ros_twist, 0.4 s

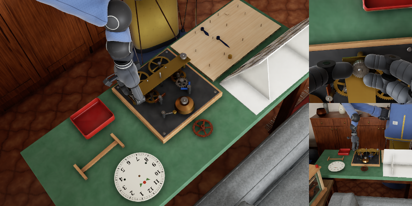R 696 -383 913, 0 0 -100, -99 -15 0, 15, tips 0 -22 158, 15 15 160, -15 15 160. Camera 1396 -489 1929, -52 13 -84, 39 91 -10

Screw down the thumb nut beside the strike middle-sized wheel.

twist: {linear: {x: 0.000, y: 0.002, z: -0.002}, angular: {x: 0.01, y: 0.00, z: -1.82}}
gripper: {position: 0.000}
thumb: {thumb_x: 0.000, thumb_y: 0.000, thumb_z: 0.000}
index: {index_x: 0.000, index_y: 0.000, index_z: 0.000}
middle: {middle_x: 0.000, middle_y: 0.000, middle_z: 0.000}
